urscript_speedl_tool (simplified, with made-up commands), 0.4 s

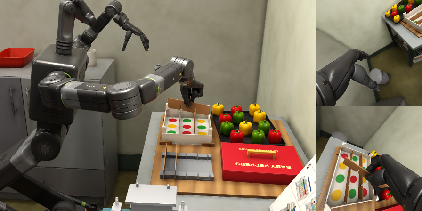R 126 568 1441, 4 100 7, 46 -8 89, 0, tips 15 40 123, 22 52 125, 7 52 123, -10 40 61, -20 36 57. L -113 467 1944, 0 100 0, -100 0 -4, 96, tips 15 12 123, 21 -106 124, 4 -106 125, -13 -107 122, -28 -104 102. Base. Camera 1517, 0 37 93, 100 -1 0

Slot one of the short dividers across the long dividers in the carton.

right: speedl(in_tool([0.057, 0.147, 0.032, -0.01, 0.05, -0.66]), a=5)
right: rq_move(254)
right: set_thumb([0.000, 0.000, 0.000])
right: set_index([0.000, 0.000, 0.000])
right: set_middle([0.000, 0.000, 0.000])
right: set_ring([0.000, 0.000, 0.000])
right: set_little([0.000, 0.000, 0.000])
left: speedl(in_tool([-0.001, -0.001, 0.001, 0.00, 0.00, 0.00]), a=5)
left: rq_move(0)
left: set_thumb([0.000, 0.000, 0.000])
left: set_index([0.000, 0.000, 0.000])
left: set_middle([0.000, 0.000, 0.000])
left: set_ring([0.000, 0.000, 0.000])
left: set_little([0.000, 0.000, 0.000])
set_base([0.000, 0.000, 0.000])
